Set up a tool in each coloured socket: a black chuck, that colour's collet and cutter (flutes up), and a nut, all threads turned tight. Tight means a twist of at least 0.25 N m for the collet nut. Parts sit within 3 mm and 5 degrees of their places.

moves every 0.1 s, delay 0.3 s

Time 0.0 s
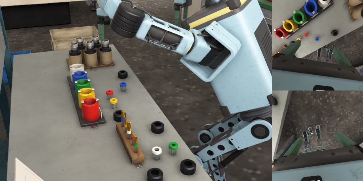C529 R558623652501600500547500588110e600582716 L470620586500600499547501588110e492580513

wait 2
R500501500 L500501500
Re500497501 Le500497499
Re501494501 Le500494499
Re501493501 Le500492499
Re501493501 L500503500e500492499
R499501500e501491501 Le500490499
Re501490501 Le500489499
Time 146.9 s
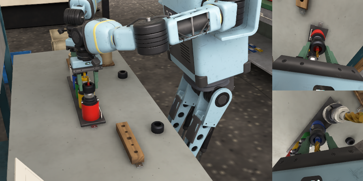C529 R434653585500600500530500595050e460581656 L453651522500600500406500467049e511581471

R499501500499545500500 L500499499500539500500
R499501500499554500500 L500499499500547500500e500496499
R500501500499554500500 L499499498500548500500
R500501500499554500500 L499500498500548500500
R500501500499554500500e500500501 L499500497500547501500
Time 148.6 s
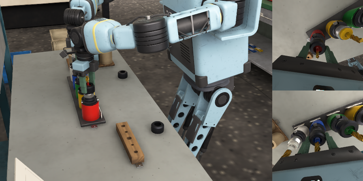C529 R434654585500600500499500400049e460585656 L453651521500600500553500585059e510579472

R500501499499554501500 L501500500500446500500
R500501499499554501500 L501500501500445500500
R499501499499554501500e500502501 L500500501500445500500e500498500
R499501499499550501511 L500499501500445500500
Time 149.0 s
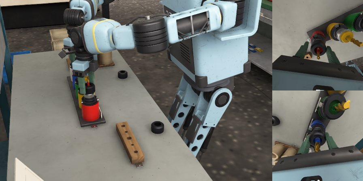C529 R434654585500600501427501431049e460587656 L452651521500600500516500599060e510580472

R499501499499532501500 L500500500500444500500
R499501499499508501500 L500500500501444500500
R499499500500479501500 L500500500501445500500
R500499500500456500500 L500500500500445500500
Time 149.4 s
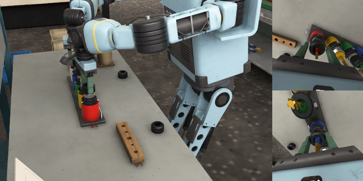C529 R434654585501600501400501499060e460588656 L453651522500600500438500579060e510580472

R500500500500446500500 L500500500500445500500
R500500500500444500500 L500500501500445500500e500498501
R500500500501444500500 L500500500500444499500
R500499500501444500500 L500499500500444500500
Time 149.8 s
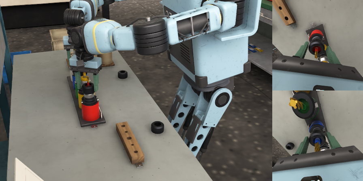C529 R434654584500600500408500460061e460588657 L453652521500600500400500508060e511581471

R501501500500444500500e499495500 L501501500500445500500
R500500500500444500500 L500500500500445500500
R500500500500444500500 L500500500500445500500
R500500500500444500500 L500500500500445500500
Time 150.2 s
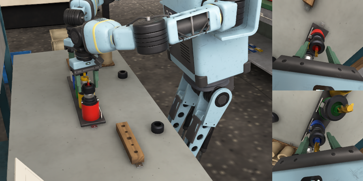C529 R434654584500600500468500405061e460586656 L453651522500600500427500432060e511581472

R500500500500445500500 L500500500500444499500
R500500500501445500500 L500500500500444499500e499499500
R500500500501444500500 L500500500500445500500
R500500500500444500500e499494500 L500500500500445500500
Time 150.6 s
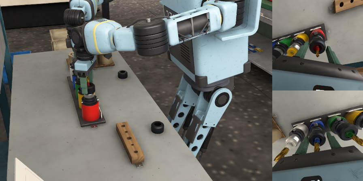C529 R434654584500600500549500413061e460585656 L453651522500600500501500400060e511582471

R500499500500444500500 L500500500500445500500
R500500500500444500500 L500500500500444500500
R500501500500444500500 L500501500500444500500
R500500500500445500500 L500500500500445500500
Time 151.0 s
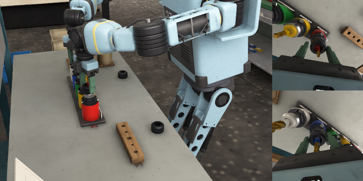C529 R434654584500600500597500477061e460583656 L453651522500600500574500433060e511582471

R500500500501445500500 L500500500500445499500
R500500500501444500500 L500500500500448499480e500499501
R500500500500444500500 L500500500500468500500
R500500500500444500500 L499499500500492501500
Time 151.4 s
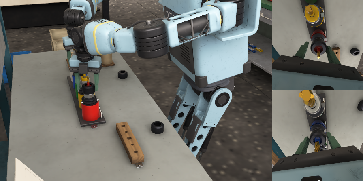C529 R434654584500600500582500557061e460583656 L453652522500600500600500509060e511583471

R500501500501444500500e499495499 L498500499500521501500
R499500500501444500500 L498500499500544501500
R499499500500445500500 L498500499500554501500
R500500500500445500500 L497500499500556501500
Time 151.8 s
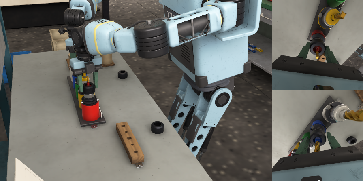C529 R434654585500600500513500599061e459581656 L453652522500600500591500542049e511583471

R500500499500444500500 L497500499500557501500
R499501500501448500480 L497500499500557501500
R499501500501467500500 L497500499500557501500
L497500499500553501500
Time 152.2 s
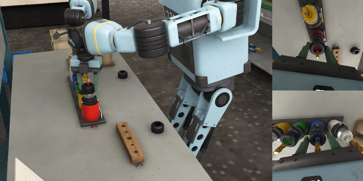C529 R434654585500600500436500577061e459581656 L453652522501600500594499466049e511582471

L497500499500534501500
R499500500500500500500
L497500499500503501500
hold
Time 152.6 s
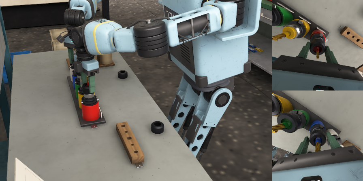C529 R434654585500600500411500546060e459581656 L454652522501600500544499410049e511582472

hold
hold
R500500499500523500500 L497500499500524501500e500495500
R500500499499546500500 L497500499501547501500
R500500499499555500500e500499500 L497500499501555501500
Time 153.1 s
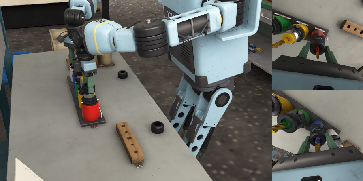C529 R434654585500600500411500546050e459581656 L454652522501600500540499408049e511582472

R500500499499556500500 L497500500500556502500
R500500499499556500500 L497500500500557502500
R500500499499556500500 L497500500501557501500
R500500499499556500500 L497500500501557501500
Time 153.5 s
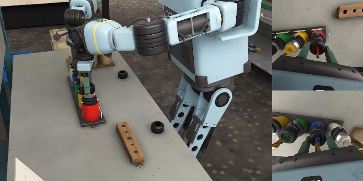C529 R434654585500600501456499590050e459581655 L453652522501600500478500403049e510581472

R500500499499556500500 L497500500501557501500
R500500499499556500500e500500501 L497500500501557501500
R500500499498556500500 L498500500501557501500
R500500499499555501500 L498500500500556501500e500496500
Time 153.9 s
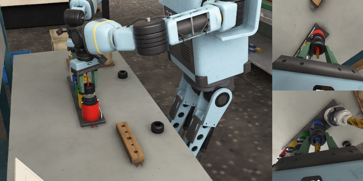C529 R434654585500600501537499593050e459582655 L453652522501600500413501451049e510581472

R500500499499555501500 L498500500500556501500
R499500499499556501500 L498500500501557501500
R499500499499556501500 L498500500501557501500
R499500499499556501500 L498500500500557501500
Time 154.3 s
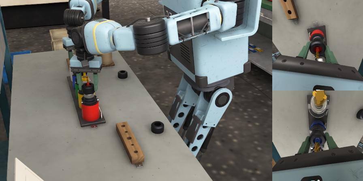C529 R434654585500600501594499535050e460583656 L453652522501600500405501530049e510580472

R499500499499556501500e500501501 L498499500500557501500
R499500499500556501500 L498499500500557500500
R499500499500556501500 L498499500500557500500
R499500500500556501500 L498499500500557501500e500496501
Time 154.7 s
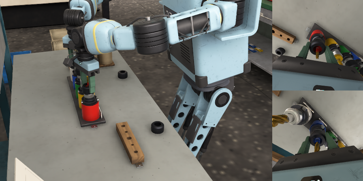C529 R434654585501600500589499454050e460584656 L453652522500600500458500591049e510580471

R499500500500556501500 L498500500501553501511
R499500500500556501500 L498499499500534500500
R499500499500556501500 L498499499500509500500
R499500500500556501500e500501500 L499500500500480500500
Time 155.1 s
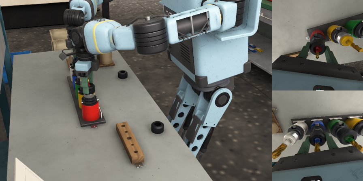C529 R434654585501600500526500403050e460585656 L453652522500600500538500592049e510579472

R499500500500556501500 L500501500500457500500
R499500500499556500500 L500501500500447500500
R499500500499556500500 L500500500500445500500
R499500500499556501500 L500500500500444500500
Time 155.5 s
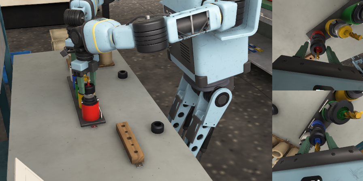C529 R434654585500600500445500416050e460587656 L453652522500600500536500593060e510580472

R499500500499552501511 L500500500500444500500e500498499
R499500500500533501500 L500500500500445500500
R500501500500508500500 L500499500500445500500
R501500500500478500500e499495500 L500500500500444500500
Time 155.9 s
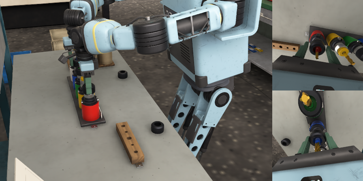C529 R434654585500600500401501484050e461589657 L453652522500600500456500590060e510580472

R501500500500456500500 L500500500500444500500
R500500500500446500500 L500500500500445500500
R500500500500444500500 L500500500500445500500
R500500500500444500500 L500500500500445500500
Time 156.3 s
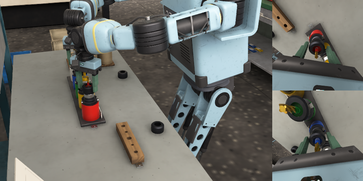C529 R434654585500600500402500480061e460588657 L453652522500600500404500528060e510580472

R500500500500444500500 L500500500500445500500
R500500500501444500500e499494499 L500500500500445500500e500498500
R500500500501445500500 L500500500500444500500
R500499499500445500500 L500500500500444500500
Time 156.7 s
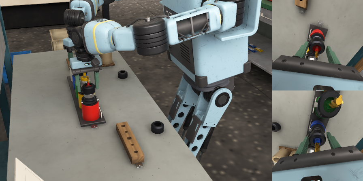C529 R434654585500600500449500414061e460587657 L453652522500600500414500448060e511581472

R500500500500444500500 L500500500500445500500
R500500500500444500500 L500500500500445500500
R500500500500444500500 L500500500500445500500
R500500500500444500500e499494500 L500500500500445500500
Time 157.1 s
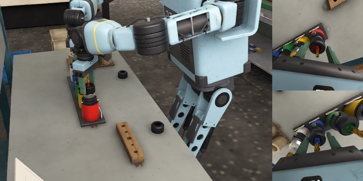C529 R434654584500600500529500404061e460585656 L453652522500600500481500402060e511581471

R500500500500444500500 L500500500500444500500
R500500500500445500500 L500500500500444500500e500499500
R500500500500445500500 L500500500500445500500
R500499500501444500500 L500499500500445500500
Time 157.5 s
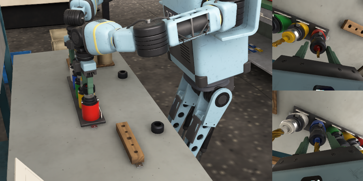C529 R434654585500600500591500458061e460583656 L453652522500600500559500419060e511582471

R500500500501444500500 L500500500501445499500
R500500500500444500500 L499500500500445500500
R500500500500444500500 L500500500500448500480
R500500500500444500500e500495499 L500500500500467500500
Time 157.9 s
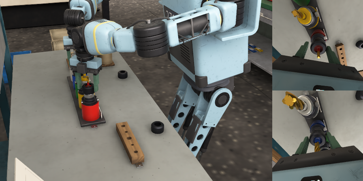C529 R434654584500600500592500539061e460583656 L453652522500600500599500489060e511583471

R500500500500444500500 L500500500500492500500
R499500500500445500500 L498500499500521500500
R499502500501445500500 L498500499500544500500
R499501500501444500500 L498500499500554501500e499495500
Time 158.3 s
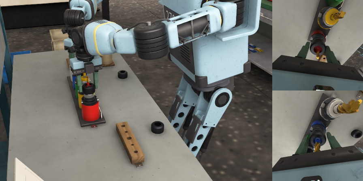C529 R434654585500600500533500594061e460581656 L453652522500600500589500546049e511583471

R500500500500444500500 L498500499500556501500
R500500500500444500500 L498500499500557501500
R500500500501448500480 L498500499500557501500
R499500499501467500500 L497500499500557501500
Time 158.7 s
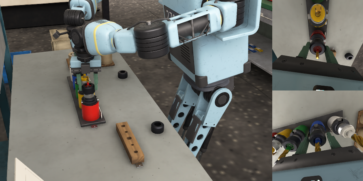C529 R434654585500600500453500588061e460581656 L453652522501600500599500486049e511582471

L497500499500553501500
L497500499500534501500
hold
hold
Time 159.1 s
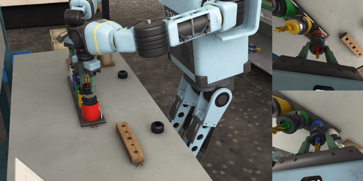C529 R434654585500600501411500546050e459581655 L453652522501600501557500418049e511582472

hold
R499500499499523500500e499497501 L497500499500524501500
R499500499499546500500 L497500499500547501500e499495500
R499500499499556500500 L497500499500556502500
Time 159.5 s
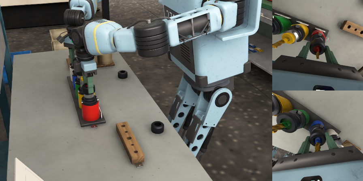C529 R434654585500600501411500546050e459581655 L454652522501600500540500408049e511582472

R499500499499556500500 L497500499500556502500
R499500499499556500500 L497500500500557501500
R499500499499556500500 L497500500500557501500
R499500499499556501500 L497500500500557501500
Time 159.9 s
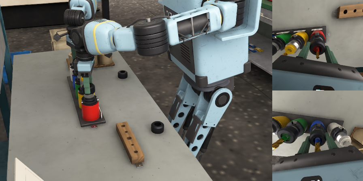C529 R434654585500600501456500590050e459581655 L454652522501600500477501403049e511581471

R499500499499556501500 L497500500500557501500
R499500499499556500500 L497500500500557501500
R499500499499556500500e500500501 L497500500501556501500
R499500499499556501500 L497500500501556501500e500496500
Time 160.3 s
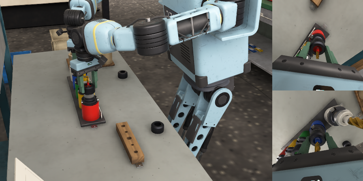C529 R434654585500600501537499593050e460582656 L453652522501600500413501451049e510581472

R499500500499556501500 L497500500500557501500
R499500500499555501500 L497500500500557501500
R499500500499555501500 L498500500501557501500
R499500500499556501500 L498500500501557501500
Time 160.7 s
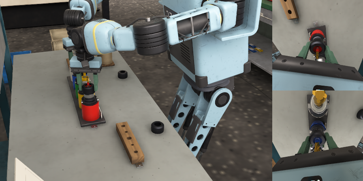C529 R434654585501600501594499534050e460583655 L453652522501600500405501530049e510580472

R499500500499556501500 L498500500501557501500
R499500500500556501500e500500501 L498500500501557501500
R499500500500556501500 L498500500501556501500
R499500500500556500500 L498500500501556501500
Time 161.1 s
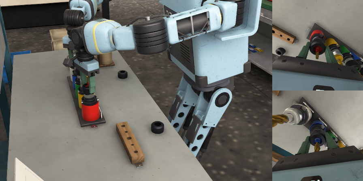C529 R434654585501600500589499454050e460585656 L453652522501600500458501591049e510580472

R499500500500556500500 L498500500501553501511e500496500
R499500500500556500500 L498500500501534501500
R500500500500556500500 L498500499501510500500
R499500500500556500500 L500501499500480500500
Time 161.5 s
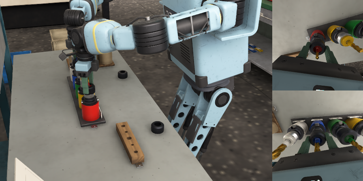C529 R434654585500600500525500403050e460585656 L453652522501600499538500592049e510580472

R499500500499556500500e500501500 L500500500500457500500
R499500500499556500500 L500500500500447500500
R499500499499556501500 L499500500500444500500
R499500499499556501500 L500500500500444500500
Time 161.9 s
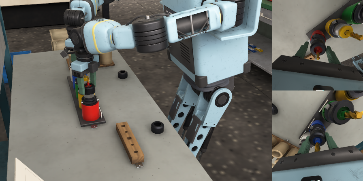C529 R434654585500600500445501416050e460587656 L453652522500600500536500593060e510579472

R499500499499552501511 L500500500500445500500
R499500499499533501500 L500500500500445500500
R500501500500508500500 L500500500500445500500
R501501501500478500500 L500500500500445500500e500498500
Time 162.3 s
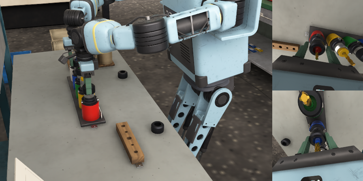C529 R434655585501600500401501484050e461589656 L453652522500600500456500590060e510580472

R501500500500456500500 L500500500500444500500
R500500500500446500500 L499499500500444500500
R500500500500444500500e498494499 L500500500500445500500
R500500500500444500500 L500500500500445500500
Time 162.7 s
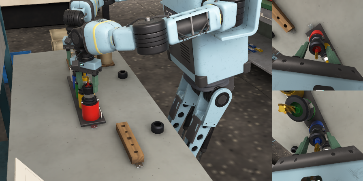C529 R434655585500600500402500480061e461588657 L453652522500600500404500528060e510580472

R500499500500444500500 L500500500500445500500
R500500500501444500500 L500500500500444500500
R500500500501445501500 L500500500500444500500
R500500500500445500500 L500500500500445500500e500498499
